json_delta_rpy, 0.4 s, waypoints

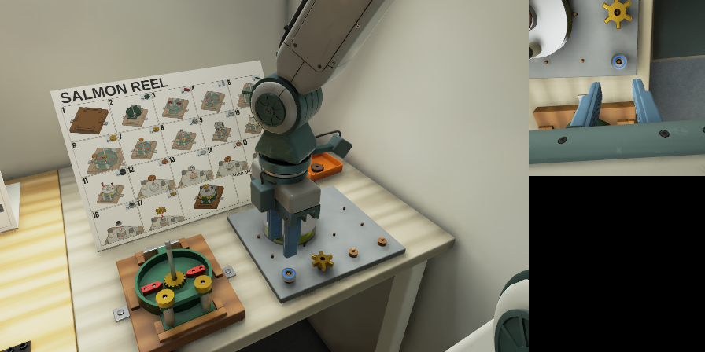R 414 24 882, 0 0 -100, -100 1 0, 35. Base. Camera 53 256 1268, 74 -41 -53, -49 -87 -1

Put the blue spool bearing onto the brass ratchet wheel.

{"arm": {"position": {"x": -4.9, "y": -10.7, "z": -52.9}, "rotation": {"roll": -0.4, "pitch": 0.3, "yaw": -0.5}}}
